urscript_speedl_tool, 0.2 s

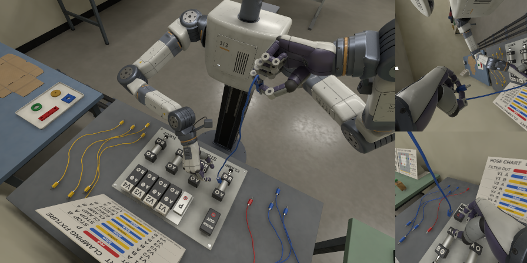R 68 691 298, 62 78 -11, -28 8 -96, 20, tips 15 22 124, 15 71 126, 6 44 74, -10 40 66, -21 39 60. L 123 283 305, -77 57 -28, 34 0 -94, 2, tips 18 -36 106, 18 -60 106, 6 -46 63, -11 -43 56, -22 -42 51. Base. Camera 897, 3 82 57, 100 -3 0

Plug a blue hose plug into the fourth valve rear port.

speedl(in_tool([0.001, 0.076, -0.011, 0.00, -0.04, -0.52]), a=5) # right
rq_move(202) # right
set_thumb([0.000, 0.000, 0.000]) # right
set_index([0.000, 0.000, 0.000]) # right
set_middle([0.000, 0.000, 0.000]) # right
set_ring([0.000, 0.000, 0.000]) # right
set_little([0.000, 0.000, 0.000]) # right
speedl(in_tool([0.000, 0.000, 0.000, 0.00, 0.00, 0.00]), a=5) # left
rq_move(255) # left
set_thumb([0.000, 0.000, 0.000]) # left
set_index([0.000, 0.000, 0.000]) # left
set_middle([0.000, 0.000, 0.000]) # left
set_ring([0.000, 0.000, 0.000]) # left
set_little([0.000, 0.000, 0.000]) # left
set_base([0.000, 0.000, 0.00])
